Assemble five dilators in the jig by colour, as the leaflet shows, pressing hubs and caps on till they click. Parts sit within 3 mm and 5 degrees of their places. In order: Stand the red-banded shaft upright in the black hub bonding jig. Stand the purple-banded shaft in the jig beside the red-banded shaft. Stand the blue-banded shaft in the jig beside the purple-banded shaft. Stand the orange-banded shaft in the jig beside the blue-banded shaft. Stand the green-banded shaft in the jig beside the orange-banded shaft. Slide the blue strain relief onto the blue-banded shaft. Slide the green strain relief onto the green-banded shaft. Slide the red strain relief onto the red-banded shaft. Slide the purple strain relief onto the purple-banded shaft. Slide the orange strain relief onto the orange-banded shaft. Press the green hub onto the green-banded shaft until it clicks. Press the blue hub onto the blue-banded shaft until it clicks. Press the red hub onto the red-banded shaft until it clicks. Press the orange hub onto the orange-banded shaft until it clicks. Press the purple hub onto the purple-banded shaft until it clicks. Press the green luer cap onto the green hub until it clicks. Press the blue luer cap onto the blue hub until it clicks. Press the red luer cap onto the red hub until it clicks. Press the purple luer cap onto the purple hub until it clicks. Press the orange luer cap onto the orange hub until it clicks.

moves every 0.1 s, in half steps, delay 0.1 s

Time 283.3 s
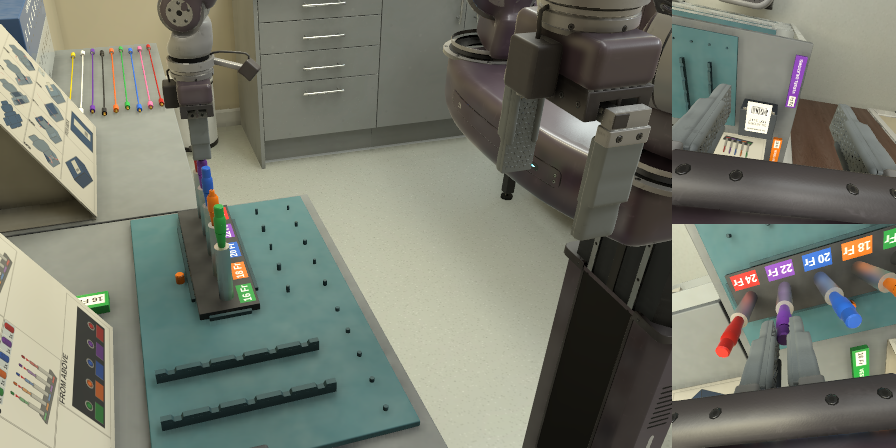C533 R447617485500600500523500403013e493507485 L542561359500600500531500405094e587466395

R502516500
R502514500
R504514501
hold
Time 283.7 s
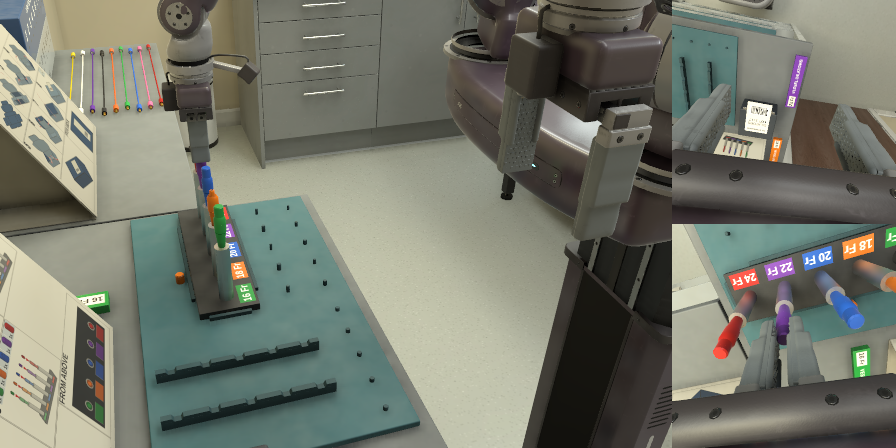C533 R447618485500600500523500403013e493508485 L543561359500600500531500405094e587465395

hold
R504504501
R506494501
R504490501
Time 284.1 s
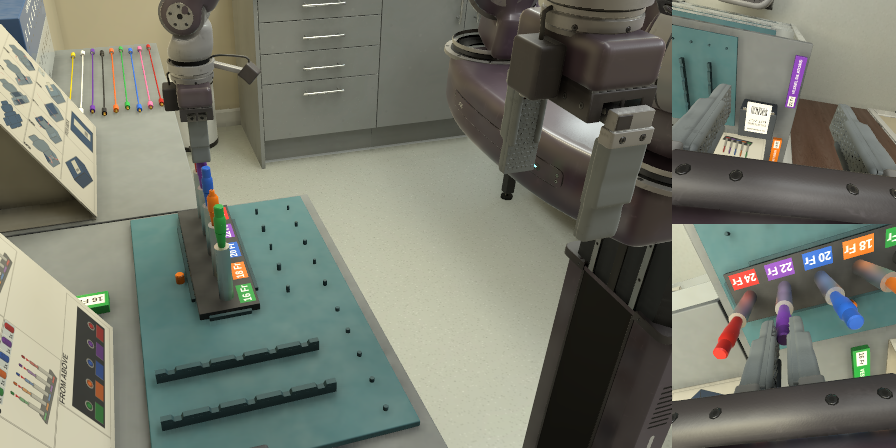C533 R447618485500600500523500403013e493508485 L543562359500600500531500405094e587466395

R502488500
hold
hold
hold
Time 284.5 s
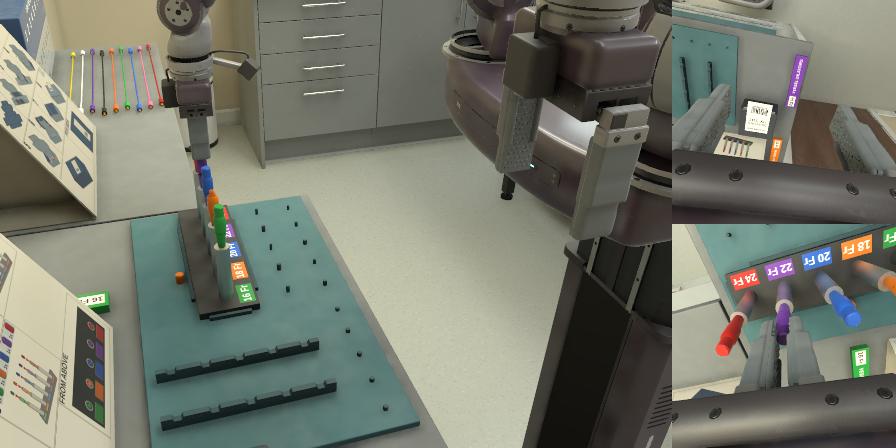C533 R447617485500600500523500403013e494507485 L542561359500600500531500405094e587466395

hold
R502504500
R502510500
R504508501
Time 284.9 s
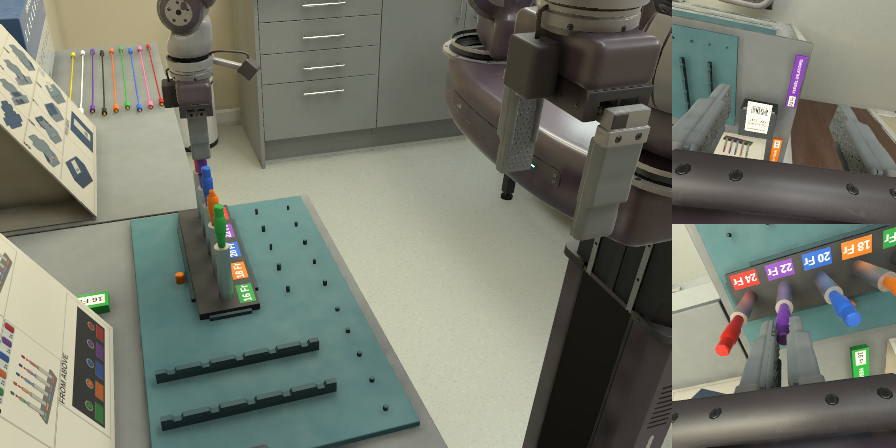C533 R447617485500600500523500403013e493507485 L542561359500600500531500405094e587466395

hold
R504500501
hold
R502500500500500500512
